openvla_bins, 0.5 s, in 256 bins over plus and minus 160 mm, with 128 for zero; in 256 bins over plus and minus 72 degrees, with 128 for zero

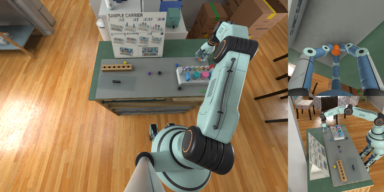R 479 -317 818, 1 37 93, -14 -92 37, 18, tips 0 -17 147, 15 9 146, -14 8 146. Base. Camera 1493, 0 -36 -93

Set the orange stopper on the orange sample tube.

128 125 119 128 128 128 6 128 128 128 128 128 128 128 128 128 128 128 128
